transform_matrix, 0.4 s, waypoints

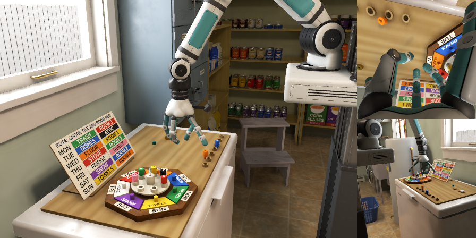R 507 229 136, 0 1 -100, 70 72 1, 32, tips 0 -24 147, 112 -37 129, 14 19 146, -14 19 147, -112 -37 129. Base. Camera 162 1226 568, 31 -89 -32, -94 -33 -1
matrix: -0.715 0.699 0.000 0.507 0.699 0.715 0.007 0.229 0.005 0.005 -1.000 0.136; gripper: 0.032; thumb: 0.000 -0.024 0.147; index: 0.112 -0.037 0.129; middle: 0.014 0.019 0.146; ring: -0.014 0.019 0.147; little: -0.112 -0.037 0.129
base: 0.000 0.000 0.000

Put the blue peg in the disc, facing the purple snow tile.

matrix: -0.639 0.770 0.003 0.454 0.770 0.639 -0.003 0.094 -0.005 0.000 -1.000 0.125; middle: 0.013 0.019 0.146; ring: -0.014 0.020 0.147; little: -0.112 -0.036 0.130
